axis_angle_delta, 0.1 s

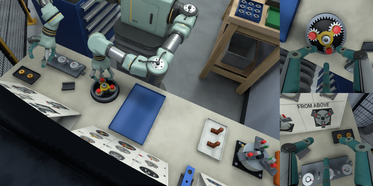R 522 -374 159, 56 -18 -81, -55 -81 -20, 77, tips 0 -47 147, 41 23 146, -40 23 147. L 421 -73 102, 1 0 -100, 91 -42 1, 59, tips 0 38 147, 32 -18 147, -32 -19 147. Base. Camera 886 322 896, -50 -18 -85, -44 89 7

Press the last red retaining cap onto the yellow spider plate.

right position: 0.0 0.0 0.0; gripper: 7.7; thumb: 0.0 0.0 0.0; index: 0.0 0.0 0.0; middle: 0.0 0.0 0.0
left position: 0.3 5.5 2.5; rotation: -0.03 -1.00 0.00 5.6; gripper: 6.9; thumb: 0.0 0.5 0.0; index: 0.5 -0.3 0.0; middle: -0.5 -0.3 0.0
base: 0.0 0.0 0.0
